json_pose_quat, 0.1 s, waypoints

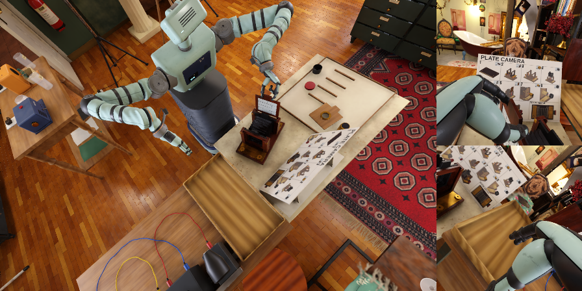R 459 -341 291, 0 0 -100, 98 17 0, 81, tips 13 -10 103, 18 89 104, 3 90 105. L 555 95 293, 27 -74 -61, -94 -33 -1, 22, tips 13 -15 104, 13 -62 105, 5 -38 53. Base. Camera 929 -329 1037, -43 13 -89, 64 74 -20
{"right": {"position": [0.459, -0.341, 0.291], "rotation": [0.001, 0.643, 0.766, -0.001], "gripper": 0.081, "thumb": [0.013, -0.010, 0.103], "index": [0.018, 0.089, 0.104], "middle": [0.003, 0.090, 0.105]}, "left": {"position": [0.555, 0.095, 0.293], "rotation": [0.250, 0.730, -0.522, 0.363], "gripper": 0.022, "thumb": [0.013, -0.015, 0.104], "index": [0.013, -0.062, 0.105], "middle": [0.005, -0.038, 0.053]}, "base": [0.000, 0.000, 0.000]}

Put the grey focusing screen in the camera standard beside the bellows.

{"right": {"position": [0.458, -0.341, 0.292], "rotation": [0.000, 0.644, 0.765, -0.001]}, "left": {"position": [0.555, 0.095, 0.285], "rotation": [0.252, 0.729, -0.524, 0.361], "gripper": 0.007, "thumb": [0.014, -0.032, 0.100], "index": [0.014, -0.046, 0.101], "middle": [0.005, -0.038, 0.052]}}
